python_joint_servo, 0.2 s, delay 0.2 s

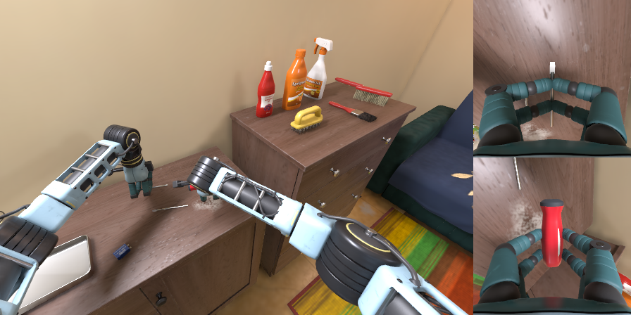R joints 68 -16 -77 57 31 -68 52, 569 197 92, 58 24 -78, 72 30 63, 23, tips 19 -19 130, 19 20 130, -19 20 130, -19 -19 130. L joints 46 48 -32 73 -124 99 33, 538 415 46, 2 1 -100, 91 42 2, 0, tips 19 6 108, 19 -6 108, -19 -6 108, -19 6 108. Torso joints 660. Camera 139 20 571, 76 15 -63, 19 -98 0
right.servo_j([1.183, -0.280, -1.339, 1.000, 0.546, -1.189, 0.916])
right.gripper.move(0.023)
right.move_thumb(0.019, -0.019, 0.130)
right.move_index(0.019, 0.020, 0.130)
right.move_middle(-0.019, 0.020, 0.130)
right.move_ring(-0.019, -0.019, 0.130)
left.servo_j([0.802, 0.833, -0.565, 1.279, -2.170, 1.729, 0.570])
left.gripper.move(0.000)
left.move_thumb(0.019, 0.006, 0.108)
left.move_index(0.019, -0.006, 0.108)
left.move_middle(-0.019, -0.006, 0.108)
left.move_ring(-0.019, 0.006, 0.108)
torso.move(0.660)

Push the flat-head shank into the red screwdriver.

right.servo_j([1.184, -0.280, -1.339, 0.998, 0.547, -1.188, 0.916])
right.gripper.move(0.008)
right.move_thumb(0.019, 0.007, 0.117)
right.move_index(0.019, -0.020, 0.106)
right.move_middle(-0.019, -0.020, 0.106)
right.move_ring(-0.019, 0.020, 0.106)
left.servo_j([0.717, 0.879, -0.542, 1.616, -2.131, 1.792, 0.755])
left.move_thumb(0.019, 0.000, 0.103)
left.move_index(0.019, 0.004, 0.100)
left.move_middle(-0.019, 0.003, 0.099)
left.move_ring(-0.019, -0.003, 0.099)
